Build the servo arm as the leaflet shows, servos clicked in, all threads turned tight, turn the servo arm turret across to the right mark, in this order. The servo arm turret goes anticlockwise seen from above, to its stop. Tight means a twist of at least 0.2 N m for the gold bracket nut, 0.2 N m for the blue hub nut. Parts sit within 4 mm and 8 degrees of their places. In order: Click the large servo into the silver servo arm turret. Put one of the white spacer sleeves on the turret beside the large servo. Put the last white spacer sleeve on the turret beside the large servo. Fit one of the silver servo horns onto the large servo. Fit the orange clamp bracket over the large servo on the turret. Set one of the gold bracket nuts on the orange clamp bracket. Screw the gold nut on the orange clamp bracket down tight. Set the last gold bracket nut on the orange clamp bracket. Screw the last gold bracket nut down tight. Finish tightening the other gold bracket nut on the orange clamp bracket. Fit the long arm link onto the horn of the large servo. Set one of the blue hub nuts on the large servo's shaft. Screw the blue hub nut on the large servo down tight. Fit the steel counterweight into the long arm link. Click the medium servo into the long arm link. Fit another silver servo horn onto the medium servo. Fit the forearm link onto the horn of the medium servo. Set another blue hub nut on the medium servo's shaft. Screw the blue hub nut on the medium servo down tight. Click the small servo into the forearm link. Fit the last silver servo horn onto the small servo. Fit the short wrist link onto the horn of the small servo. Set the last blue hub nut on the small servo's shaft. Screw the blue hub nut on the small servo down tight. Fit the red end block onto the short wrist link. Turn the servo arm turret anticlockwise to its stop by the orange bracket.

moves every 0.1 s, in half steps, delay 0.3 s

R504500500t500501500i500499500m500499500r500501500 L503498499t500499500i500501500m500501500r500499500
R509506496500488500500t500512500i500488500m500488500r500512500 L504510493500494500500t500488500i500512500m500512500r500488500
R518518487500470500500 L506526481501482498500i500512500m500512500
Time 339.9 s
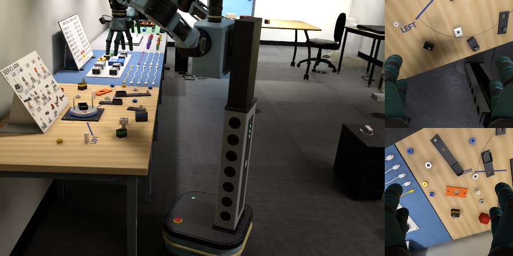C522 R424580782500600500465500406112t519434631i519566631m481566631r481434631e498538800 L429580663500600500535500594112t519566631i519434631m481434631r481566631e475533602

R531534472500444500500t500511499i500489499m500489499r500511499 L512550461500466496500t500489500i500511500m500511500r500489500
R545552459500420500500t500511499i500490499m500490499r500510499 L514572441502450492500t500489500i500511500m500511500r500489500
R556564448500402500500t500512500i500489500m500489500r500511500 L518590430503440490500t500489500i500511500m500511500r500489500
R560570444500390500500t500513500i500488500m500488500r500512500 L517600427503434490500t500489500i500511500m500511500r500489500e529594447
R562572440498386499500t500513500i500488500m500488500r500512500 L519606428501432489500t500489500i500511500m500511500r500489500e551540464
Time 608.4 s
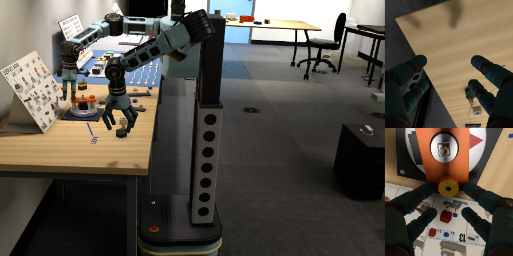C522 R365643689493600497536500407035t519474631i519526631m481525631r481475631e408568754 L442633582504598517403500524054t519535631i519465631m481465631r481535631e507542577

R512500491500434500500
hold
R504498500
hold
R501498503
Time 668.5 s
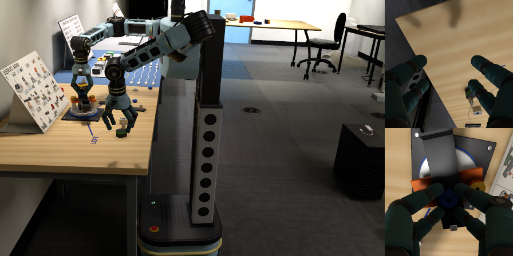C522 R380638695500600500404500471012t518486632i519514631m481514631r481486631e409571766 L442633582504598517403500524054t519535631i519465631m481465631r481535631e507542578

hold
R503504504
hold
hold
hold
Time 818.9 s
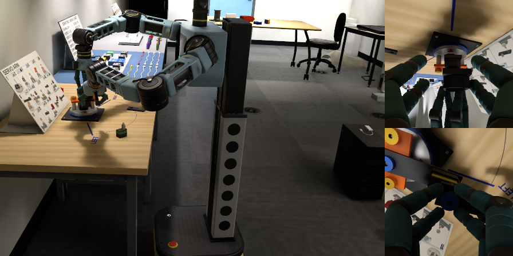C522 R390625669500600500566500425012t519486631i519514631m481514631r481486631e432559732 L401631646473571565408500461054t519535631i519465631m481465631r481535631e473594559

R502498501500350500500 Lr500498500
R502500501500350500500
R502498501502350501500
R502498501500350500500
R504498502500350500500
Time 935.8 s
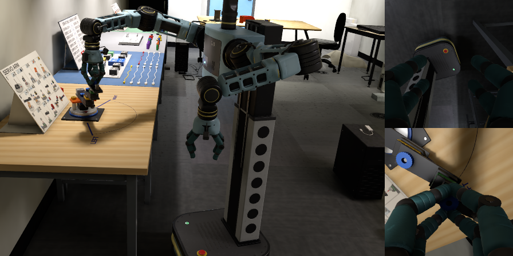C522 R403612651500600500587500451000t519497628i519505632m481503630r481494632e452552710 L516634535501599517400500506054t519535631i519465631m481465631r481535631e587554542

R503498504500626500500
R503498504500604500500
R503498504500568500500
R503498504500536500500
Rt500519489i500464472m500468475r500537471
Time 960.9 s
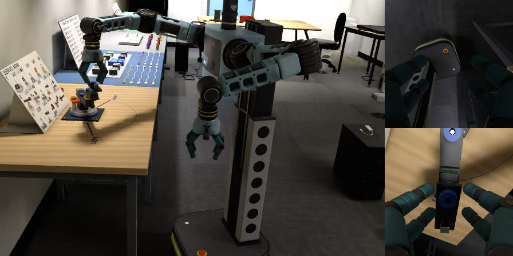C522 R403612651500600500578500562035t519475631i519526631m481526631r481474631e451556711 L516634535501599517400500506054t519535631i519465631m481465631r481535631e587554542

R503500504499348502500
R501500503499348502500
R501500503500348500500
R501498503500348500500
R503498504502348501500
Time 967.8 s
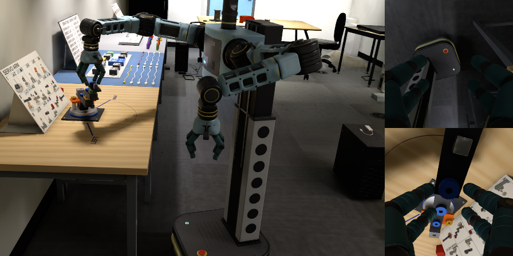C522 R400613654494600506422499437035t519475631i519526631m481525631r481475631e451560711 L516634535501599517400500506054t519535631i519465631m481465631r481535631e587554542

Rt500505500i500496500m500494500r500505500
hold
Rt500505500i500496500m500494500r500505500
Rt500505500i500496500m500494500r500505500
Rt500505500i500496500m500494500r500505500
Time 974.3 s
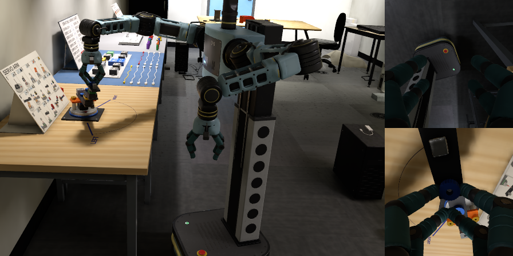C522 R401613655498600508403500477020t518483630i519519630m481503630r481494630e451559711 L516634534501599517400500506054t519535631i519465631m481465631r481535631e587554542

hold
hold
R502500508501510498500
R502500508501516498500
hold
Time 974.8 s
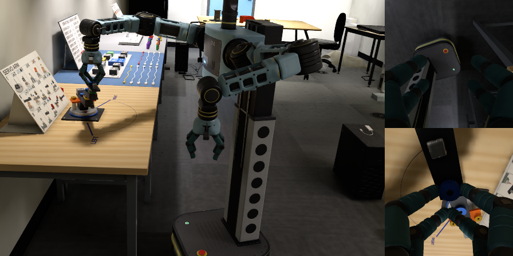C522 R402613655498600508402500482020t517483630i519519630m481503630r481494630e451559711 L516634534501599517400500506054t519535631i519465631m481465631r481535631e587554542

hold
hold
hold
R502500505i500461477r500534473
R503500504t502518492i500470485m500476482r500524483
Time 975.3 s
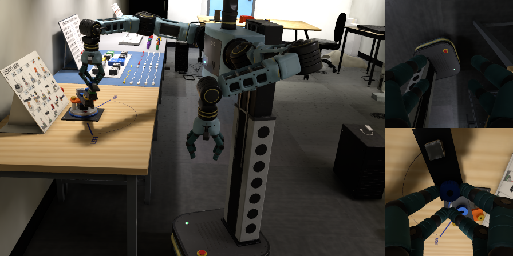C522 R402613655499600508401500486020t516483630i519520631m481503630r481494630e451559711 L516634534501598517400500506054t519535631i519465631m481465631r481535631e587554542

R503498504t502504498i500489496m500501496r500501496
R502496505t502493501i500504500m500520501r500483501
R501494507t502491502i500507501m500521502r500481502
R501492507500502500500t501491501i500508501
R499494506500486500500t501496501i500505501
R496496503500468500500i500501500m500504500
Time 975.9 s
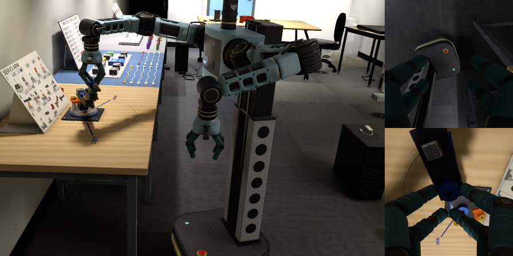C522 R402613655499600508401500488025t518479630i519520630m481513630r481487630e451559710 L516634535501599517400500506054t519535631i519465631m481465631r481535631e587554542

R493500501500448500500t500501500
R492500498500434500500
R494500499499432502500
R494500499499442502500
R497500501499462502500
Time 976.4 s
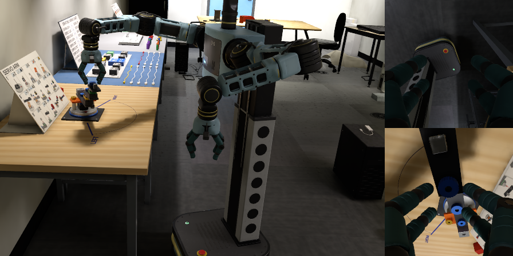C522 R401612655498600508405500470036t519474631i519526631m481525631r481475631e451559710 L516634535501599517400500506054t519535631i519465631m481465631r481535631e587554542

R499500502500480500500
hold
hold
hold
hold
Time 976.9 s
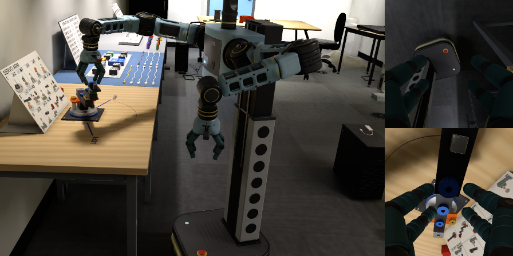C522 R400612654495600507419500442036t518474631i519526631m481526631r481475631e451559711 L516634535501599517400500506054t519535631i519465631m481465631r481535631e587554542

Rt500506500i500495500m500495500r500505500
R502498501
Rt500506500i500495500m500495500r500506500
Rt500506500i500495500m500495500r500505500
Rt500506500i500495500m500495500r500505500
Rt500500499i500499500m500495500r500505500
Rt500499499m500495500r500505500
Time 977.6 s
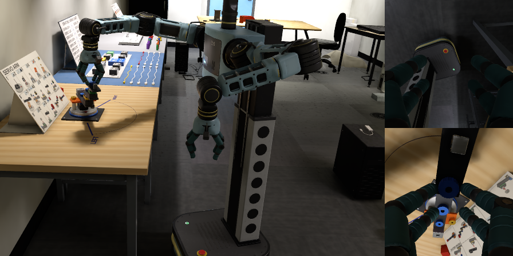C522 R400612654495600507419500441026t518480631i519521631m481521631r481479631e451559710 L516634535501599517400500506054t519535631i519465631m481465631r481535631e587554542

Ri500500499m500495500r500505500
Rm500495500r500505500
Rm500495500r500505500
Rm500495500r500505500
Rm500495500r500505500
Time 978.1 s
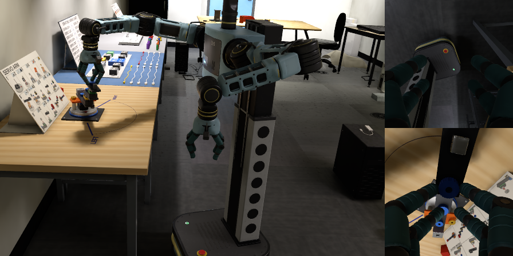C522 R400612654495600507419500441024t518480631i519520632m481515631r481486631e451559710 L516634535501599517400500506054t519535631i519465631m481465631r481535631e587554541

Rm500495500r500505500
Rt500506498i500492497m500492496r500508496
Rt500516494i500476490m500478487r500522487
Rt500525488i500464480m500467475r500533475
R504498502500504500500t500526487i500462477m500465472r500535472
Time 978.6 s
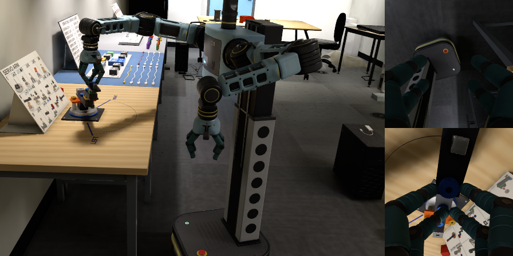C522 R400612654495600507419500441025t518480631i519521631m481508631r481493631e451559710 L516634535501599517400500506054t519535631i519465631m481465631r481535631e587554542

R504498502500510500500t500526487i500462477
R505498503499520502500
R507498504499530502500
R509498505499542502500
R511498506500554500500
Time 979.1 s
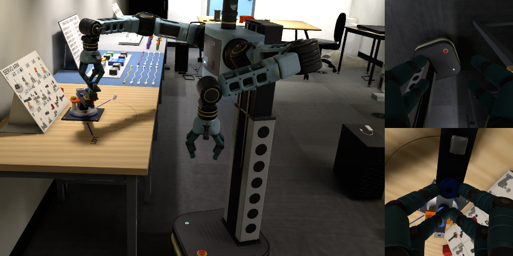C522 R400613654495600507418500443019t519483630i519518630m481505630r481496630e451559710 L516634535501599517400500506054t519535631i519465631m481465631r481535631e587554542

R509498505498552499500
R507498504
hold
R505498503500506500500
hold
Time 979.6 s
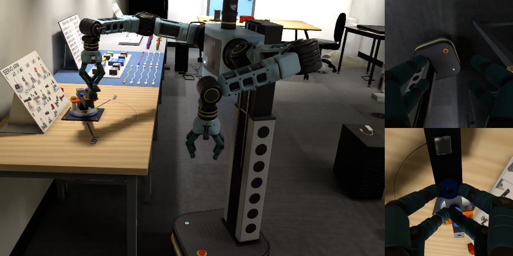C522 R401613655497600508404500471018t518483630i519518630m481505630r481496630e451559710 L516634535501599517400500506054t519535631i519465631m481465631r481535631e587554542

hold
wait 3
R503498504500512500500
R505498503500524500500
R507498504500534500500
R507498504500536500500
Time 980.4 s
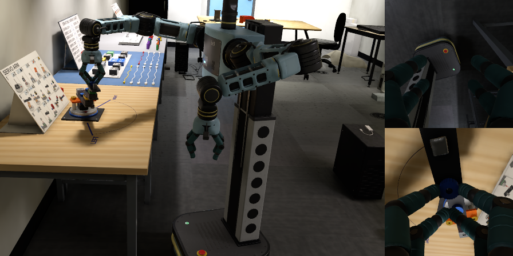C522 R401613655498600508403500475018t518483630i519518630m481505630r481496630e451559711 L516634535501599517400500506054t519535631i519465631m481465631r481535631e587554542

R505498503498526499500
hold
hold
R503498504500504500500
hold
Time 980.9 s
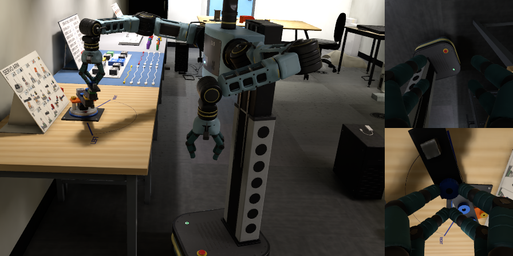C522 R402613655499600509400500492018t518483630i519518630m481505630r481496630e451559710 L516634535501599517400500506054t519535631i519465631m481465631r481535631e587554542

hold
Ri499462476
R504498502500506500500
R505498503500516500500i499462476
R505498503500524500500i499462476
R508498502500530500500i499462476
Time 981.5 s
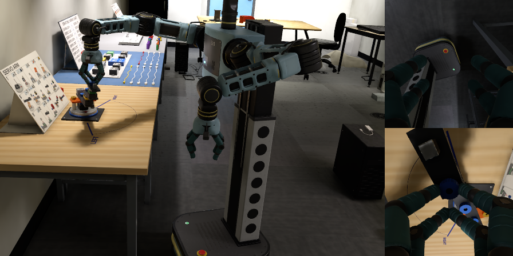C522 R402613655500600508400500496018t518483630i519518630m481505630r481496630e451559710 L516634535501599517400500506054t519535631i519465631m481465631r481535631e587554542

R508498502500526500500i498462476
R505498503500518500500i498462476
Ri498462476
Ri498462476
Ri498462476
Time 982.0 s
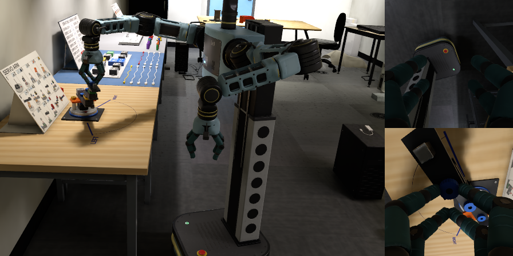C522 R403613655501600509400500508018t517483630i519518630m481505630r481496630e451559710 L516634535501599517400500506054t519535631i519465631m481465631r481535631e587554542

Ri498462476
R503498504497504501500i498462476
R505498503497516501500i498462476
R506498501500528500500i498462476
R506498501500526500500t502525488i498462476
Ri498462476
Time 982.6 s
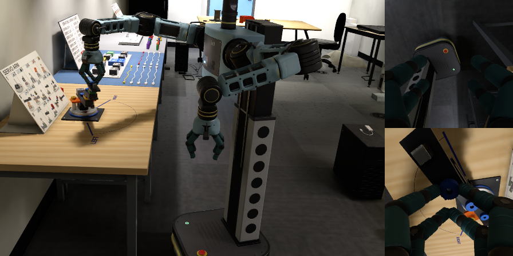C522 R403613655501600508401500513018t517483630i519518630m481505630r481496630e451559710 L516634535501599517400500506054t519535631i519465631m481465631r481535631e587554542

Ri497463477
Ri497463477
Rt500524488i497463477
Ri498463477
Rt500513495i498479491m500481489r500520489
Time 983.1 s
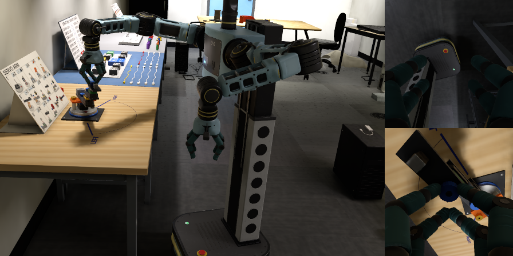C522 R404612654502600508403500525017t519484630i519517630m481505630r481496630e451559710 L516634534501599517400500506054t519535631i519465631m481465631r481535631e587554542

R501498503t501500500i500501500m500501500r500501500
Rt500498500i500502500m500502500r500498500
R503498504t500496500i500504500m500504500r500496500
R502498505t499491500i500509500m500514500r500485500
R502496505t499489500i500511500m500516500r500482500
R499496506500490500500t500495500i500505500m500514500
R497498505500472500500t500501500i500499500m500508500
R494498506500448500500
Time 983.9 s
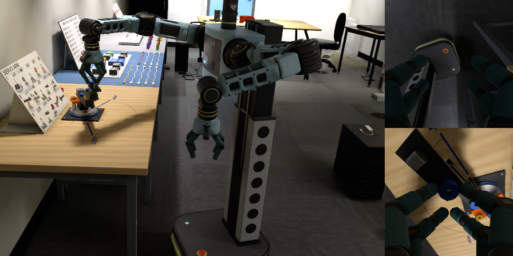C522 R404612654502600508403500526028t519478630i519522630m481511630r481490631e451559710 L516634535501599517400500506054t519535631i519465631m481465631r481535631e587554542

R491500504500426500500t500502501i500498501
R487500502500412500500
R487500500500404500500
R489500499500408500500e500498496
R492500498500420500500e503494499
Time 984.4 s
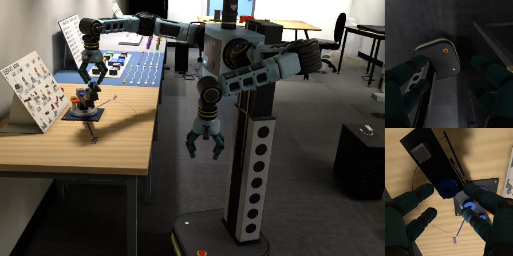C522 R403612655501600508400500508036t519474630i519526630m481525631r481475631e451559710 L516634535501599517400500506054t519535631i519465631m481465631r481535631e587554542

R494500499500442500500e503498499
R497498501499466502500
R499500502
hold
hold
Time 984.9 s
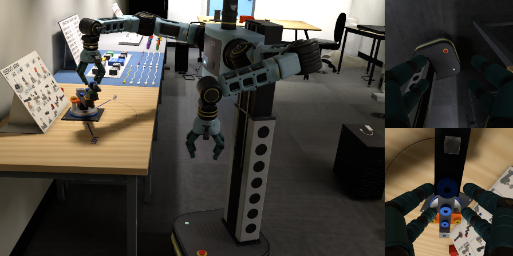C522 R400612654496600507416500446035t519475631i519526631m481525631r481475631e451559710 L516634535501599517400500506054t519535631i519465631m481465631r481535631e587554542

hold
Rt500505500i500494500m500496501r500504501
hold
R505498503t500505500i500494500m500496500r500505500
Ri500494500m500494500r500506500
R503498504t500500499i500494500m500494500r500506500
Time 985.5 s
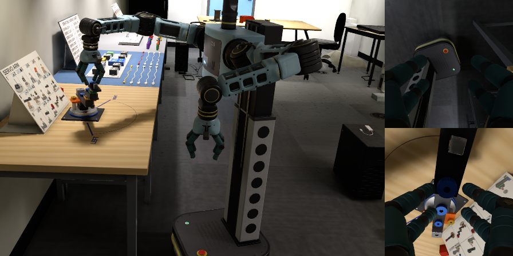C522 R400612654495600506420499440030t519477631i519523631m481524631r481477631e451559711 L516634535501599517400500506054t519535631i519465631m481465631r481535631e587554542

Rt500499500i500499500m500495500r500505500
R501500503m500494500r500506500
Rm500494500r500506500
Rm500494500r500506500
Rm500494500r500506500
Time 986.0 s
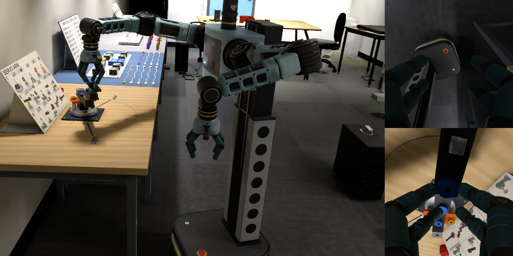C522 R400612654495600506420499440024t519478631i519518632m481516631r481484631e451559711 L516634535501599517400500506054t519535631i519465631m481465631r481535631e587554542

Rm500494500r500506500
Rm500494500r500506500
Rt500506498i500491497m500493496r500507496
Rt500517494i500475489m500479487r500521487
Rt500525488i500463478m500467475r500533475
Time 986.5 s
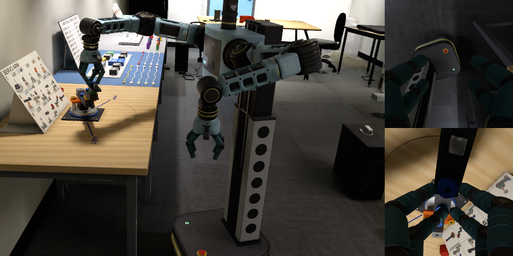C522 R400612654495600506420499440024t519478631i519519632m481508631r481493631e451559711 L516634535501599517400500506054t519535631i519465631m481465631r481535631e587554542

Rt500527486i500461474m500465472r500535472
R503498504500502500500i500461474
R504498505501506498500
R504498505501512498500t500525488
R507500504501520498500
R507500504500528500500
R508500507500534500500
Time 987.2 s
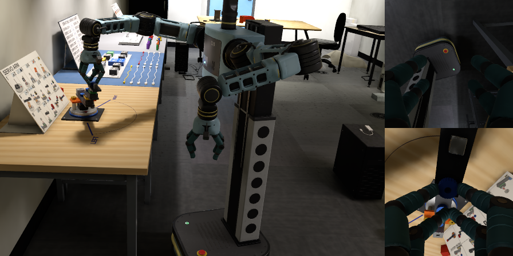C522 R400612654495600507419500442018t519482630i519516631m481505630r481496630e451559711 L516634535501599517400500506054t519535631i519465631m481465631r481535631e587554542

R506498506500532500500
R506498506500522500500
hold
hold
R503500504
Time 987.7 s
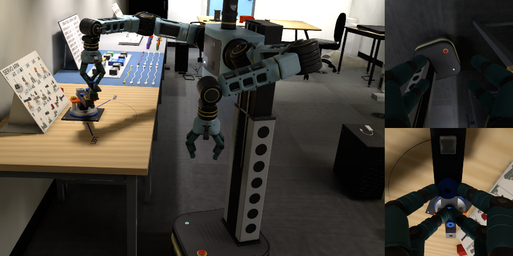C522 R401613655496600508409500458018t518482630i519516631m481505630r481496630e451559711 L516634535501599517400500506054t519535631i519465631m481465631r481535631e587554542

hold
R503500504500504500500
R504500505500512500500
R504500505500520500500
R504498505500520500500
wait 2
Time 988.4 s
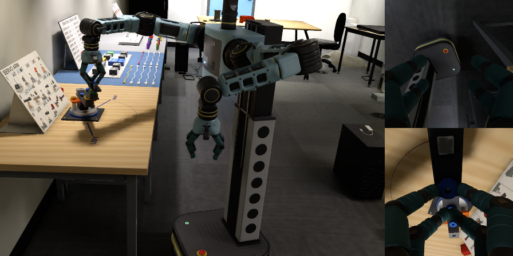C522 R401613655496600508408500461018t518482630i519516631m481505630r481496630e451559711 L516634535501599517400500506054t519535631i519465631m481465631r481535631e587554542

hold
hold
R504500505500510500500i499460473
R504500505500516500500
R504500505501516498500
